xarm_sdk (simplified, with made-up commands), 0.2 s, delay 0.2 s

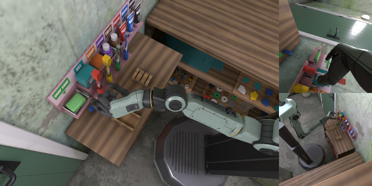R 616 -85 995, 76 -53 -38, 59 81 6, 46, tips 19 12 149, 19 101 150, 8 53 89, -13 48 79. Camera 504 155 1654, -3 -37 -93, -99 -11 7
arm.set_servo_cartesian([615.9, -85.5, 995.1, 170.4, 67.4, 134.9])
arm.set_gripper_position(339)
arm.move_thumb(19.3, 11.8, 148.7)
arm.move_index(19.5, 100.8, 150.0)
arm.move_middle(8.3, 52.8, 89.1)
arm.move_ring(-13.5, 48.4, 79.3)

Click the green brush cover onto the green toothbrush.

arm.set_servo_cartesian([669.6, -57.3, 982.0, 176.5, 62.4, 136.5])
arm.set_gripper_position(349)
arm.move_thumb(19.3, 10.7, 148.6)
arm.move_index(19.4, 102.1, 150.0)
arm.move_middle(8.3, 52.1, 88.9)
arm.move_ring(-13.5, 48.4, 79.4)
